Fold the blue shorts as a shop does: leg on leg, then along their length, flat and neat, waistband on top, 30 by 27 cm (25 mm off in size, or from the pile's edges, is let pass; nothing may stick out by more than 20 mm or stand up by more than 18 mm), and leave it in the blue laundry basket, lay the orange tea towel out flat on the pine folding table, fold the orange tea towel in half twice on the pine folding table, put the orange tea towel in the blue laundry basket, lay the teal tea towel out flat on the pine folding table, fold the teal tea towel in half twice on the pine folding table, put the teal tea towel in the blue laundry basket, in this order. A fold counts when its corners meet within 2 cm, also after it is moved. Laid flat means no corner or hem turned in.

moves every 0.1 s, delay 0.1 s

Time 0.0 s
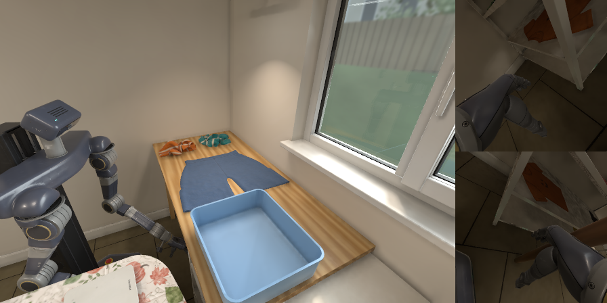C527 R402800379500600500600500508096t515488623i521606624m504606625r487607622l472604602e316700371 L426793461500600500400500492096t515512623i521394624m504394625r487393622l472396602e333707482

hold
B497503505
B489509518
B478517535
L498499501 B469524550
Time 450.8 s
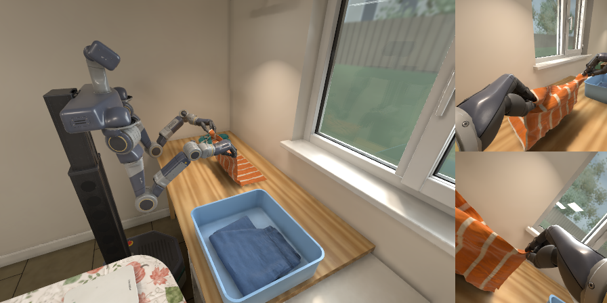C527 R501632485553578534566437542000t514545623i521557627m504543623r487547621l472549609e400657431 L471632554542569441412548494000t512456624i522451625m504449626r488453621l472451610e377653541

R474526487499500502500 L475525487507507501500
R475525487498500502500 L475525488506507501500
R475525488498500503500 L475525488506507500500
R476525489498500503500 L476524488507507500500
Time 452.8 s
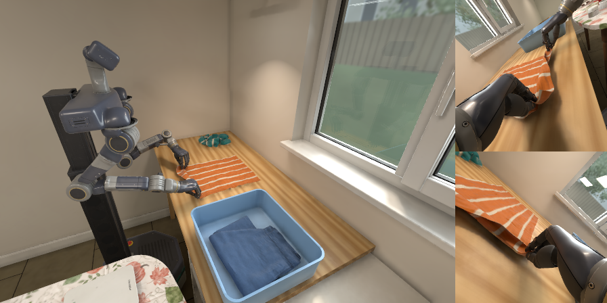C527 R455678465530593520579464550000t514545623i521557627m504543623r487547621l472549609e345635426 L426679533516595474423528557000t512455623i522451625m503447627r488453621l472451610e341656519

hold
L499500500500500500500
hold
hold
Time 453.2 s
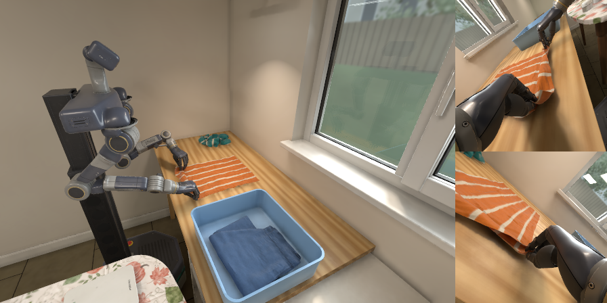C527 R454679464529594519579466551000t514545623i521557627m504543623r487547621l472549609e345635426 L425679532514596476423526559000t512455623i522451625m503447627r488453621l472451610e340655519

hold
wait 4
R499500499499500501500 L499500501502499501500
R498501498498500502500 L498500503503498502500
R499501498498500503500 L497501503503498502500
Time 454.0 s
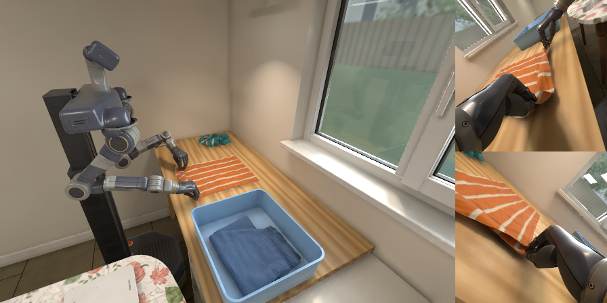C527 R454679464528594518579466551000t514545623i521557627m504543623r487547621l472549609e345635427 L424679533514596477423525558000t512455623i522451625m503447627r488453621l472451610e340655519

R499501499498500503500e503503499 L496501504504498502500
R499501498498500502500e502502498 L497501504504498502500
R499501497498500502500 L497501504504498502500
Ri498476490
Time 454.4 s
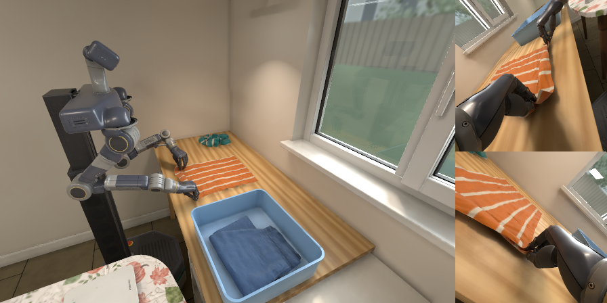C527 R453680464524596516581471552000t515545623i521557627m504543623r487547621l472549609e346636428 L423680534511598483420519557000t512454623i522451625m503447627r488453621l472451610e339655519

hold
hold
hold
R499500497499500501500t503524488i496478491m501498499l500501500 L499500502501499501500t506476488i497517492m501512494r500499500
R499500497498500502500t501512494i497487495m500506501r500506501l499506501 L499500502502499502500t505488494i498505497m501504496r499493501l499495500
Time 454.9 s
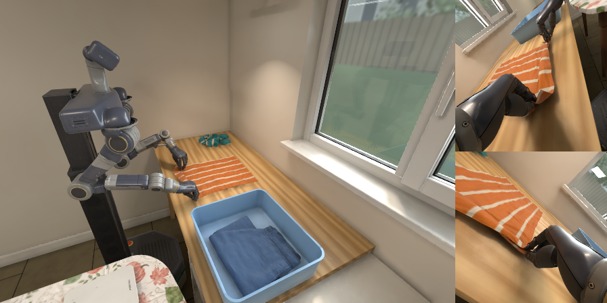C527 R453680464523596515581473552000t516545623i523557627m504542623r487547621l472549609e346636428 L423680534511598484420518557000t512454623i522451625m503447627r488453621l472451610e339655519

R499500496498500503500t499492500i498503499m499516502r499517502l499513501 L499500502503499502500t504508500i499492500m501493498r499483502l498486501
R499500496498500503500t498483501i497509498m499524502r499518500l500519501e503503498 L499500502503498502500t504520502i500484500m501488499r500481500l500484500
R499499497498500503500t498478502i498511499m499523504r501513499l501514499e503503497 L498499501502498502500t504522503i499485501m501488499r500486500l501484500
R498499498498500503500t499484501i498510498m500516501r501507499l501506499 L499499500502499502500t502517501i499486499m501491499l502492499
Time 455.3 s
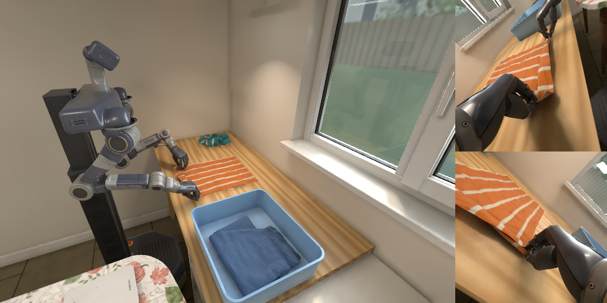C527 R452680462519597512582478553011t515536624i522562626m504560625r486563622l471564611e347637428 L423680535508599487418514556012t515465624i521440626m504437626r487436622l471437610e339655519

R497499498498500503500t500494500i499505499m500504500l501504499 L499499500502499501500t500506500i500495500m500497500r500498500l501495499
R498499498498500502500i500499499 L499499501501499501500t500500499
Rt500501500m500498500 Lt499498500i500502500l500499500
R499500500
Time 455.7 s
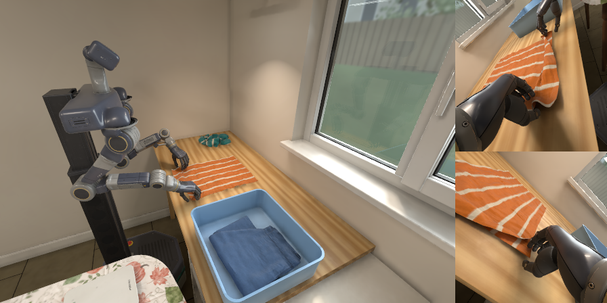C527 R452680461515598510583482553028t515525624i521569625m504568625r487568622l473570609e348638429 L422680536506599490417511555028t515475624i521431626m504432625r487432622l472430609e339655519

Li500501500
hold
hold
hold
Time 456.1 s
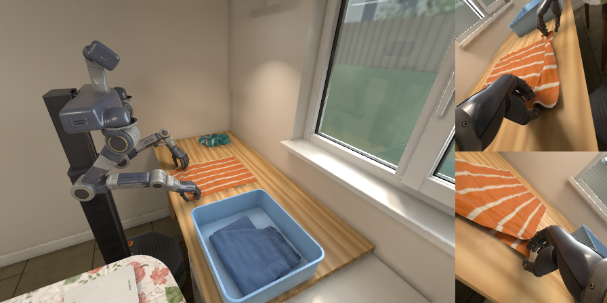C527 R451680461515598510583482553027t515526624i521568625m504568625r487568622l473570609e348638429 L422680536506599489417511555026t515474624i521433626m504432626r487432622l472430609e339655519

L500500499
R500500500 L501500499
hold
L500500500501500500500
hold
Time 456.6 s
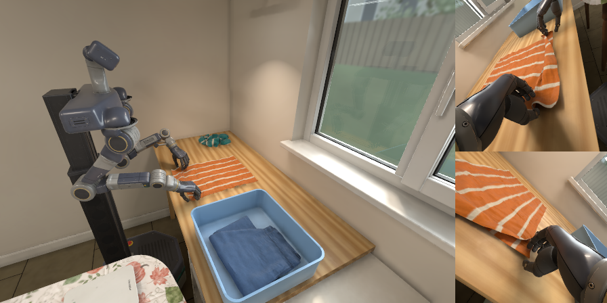C527 R452680462515598510583482553027t515526624i521568625m504568625r487568622l473570609e348638429 L423680536506599490417511555026t515474624i521433626m504432626r487432622l472430609e339655519

L499499499
R499496497500500501500t500496500i500504500m500504500r500504500l500504500 L497496501500498500500t500504500i500496500m500496500r500496500l500496500
R498491491499500502500 L494490505501495501500
R497486489499500502500l500503500 L492485508502493502500
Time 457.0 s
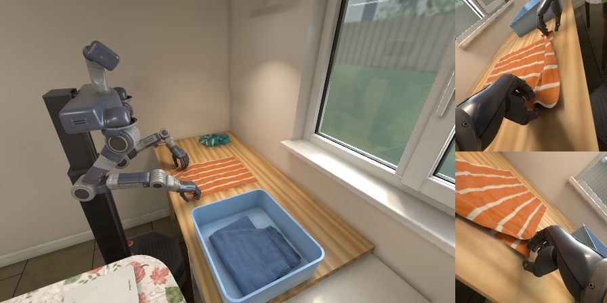C527 R451679461514599509583483553030t515524624i521569625m504569625r487570622l473572609e348638429 L422679536506599491416510553030t515476624i521431626m504431626r487430622l472428609e338655519

R497483490498500502500 L493481509502491502500
R500479494498499502500 L496478508502488502500
R503476498498499503500 L498475507502485502500
R505475500498498504500 L500473506502484502500
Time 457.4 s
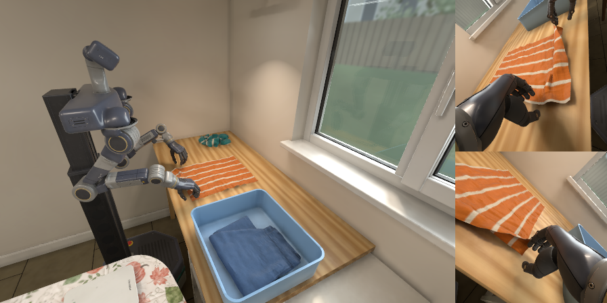C527 R451672457511599507583487554035t515522624i521571625m504571625r487572622l473574609e350640429 L420671540505600494409507542034t515478624i521429626m504429626r487428622l472426609e339655519

R507473501498498504500 L501472506501484502500
R510472501497498503500 L503472505501483501500
R513471502497498503500 L504473504501483502500
R515472503498498503500 L505473504501485502500
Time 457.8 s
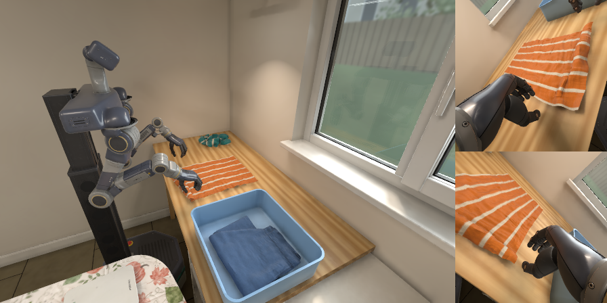C527 R454659457506600503582494557035t515522624i521571625m504571625r487572622l473574609e373653430 L420658543503600498401503514034t515478624i521429626m504429626r487428622l472426609e344656523

R516473504498498503500 L507474503501486502500
R516476504498498503500 L508478502501487501500
R515479503499499503500 L508481501501489501500
R511485502499499502500 L506486500501492501500
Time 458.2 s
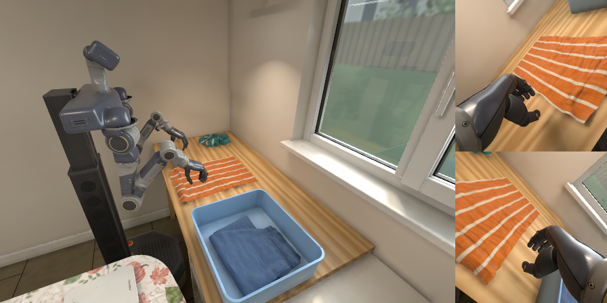C527 R462647459501600501581499559035t515522624i521571625m504571625r487572622l473574609e400657433 L424647544501600499400501493034t515478624i521429626m504429626r487428622l472426609e357657530

R504493501 L502493500
R499498500
R498499499
hold
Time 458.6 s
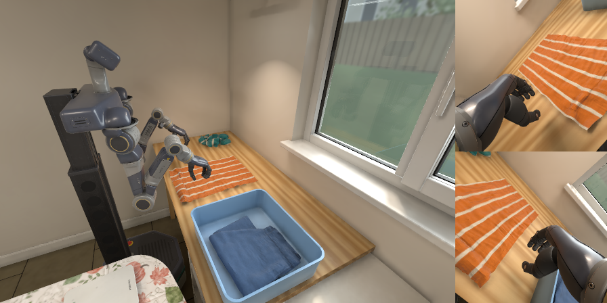C527 R464645459500600500580500560035t515522624i521571625m504571625r487572622l473574609e405657434 L425645544500600500401500488034t515478624i521429626m504429626r487428622l472426609e359657531

R492503505500501500500t500509500i500493500m500491500r500491500l500492500 L496503493500499500500t500491500i500509500m500509500r500506500l500508500
R477508515500504501500t500512500i500489500m500488500r500488500l500488500 L491508482499495501500t501495499i500503499m500502499l500507500
R467512520500505501500t500512500i500489500m500488500r500487500l500488500 L486512475499492501500t501486497i500507498m500504499r500507500l500507500
R466514520501505501500t500504500i500493500m500494500r500494500l500494500 L485515475499492501500t500496500i500506500m500506500r500506500l500504500
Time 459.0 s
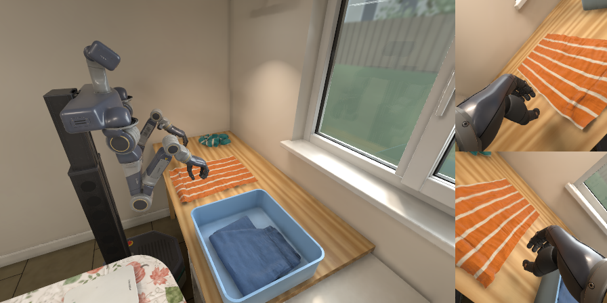C527 R460646462499600500582501558022t515529624i521566625m504565626r487565622l472567609e399657433 L424646541499600500401499485024t515472624i521434626m504434625r487433622l472432609e355657529

R469517517501506501500t500503500i500496500m500496500r500497500l500496500 L486518477498492501500t500499501i500502501m500504501l500504500
R474520515500506502500t500501500i500499500m500499500 L489520480498492501500t500501502i500502501m500504501
R478521513500505502500t501508498i500496499m500497499 L491521484499492501500t500499500i500502500m500501500
R482523510500505502500t500502500i500499500m500499500 L492523487499492501500t501488496i500508498m501505498
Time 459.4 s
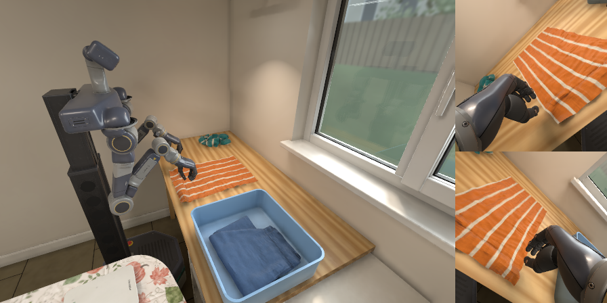C527 R445655471496600500587503549009t515535624i521559625m504558626r487558622l472559609e377654423 L417655530498600497404497471016t515469624i521438626m504438626r487438622l472437609e334654526

R485525506500506502500t501507498i500496499m500497499 L492525489499492501500t500499500i500501500m500502500
R488525503500506501500t500498501i500500501m500501500 L492525492499492500500t500495499i500502499m500502499
R491527501501504501500m500501500 L494527495499494500500t500493498i500503499m500502499
R494530499 L495531497t500503501i500498500m500499500
